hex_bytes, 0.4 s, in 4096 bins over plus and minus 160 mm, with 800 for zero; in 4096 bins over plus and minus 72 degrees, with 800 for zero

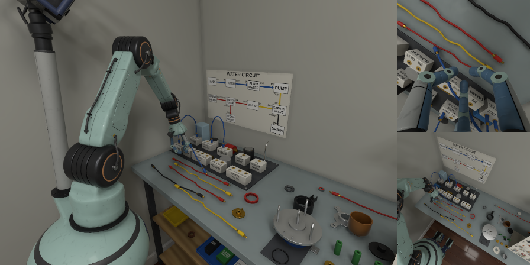R -105 482 960, 21 97 -13, -68 23 69, 24, tips 0 -20 147, 17 10 146, -17 10 147. Base. Camera 590, -2 38 93, 100 5 0

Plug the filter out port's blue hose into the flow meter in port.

86F62390390C7DC47AD54800800800800800800800800800800800800
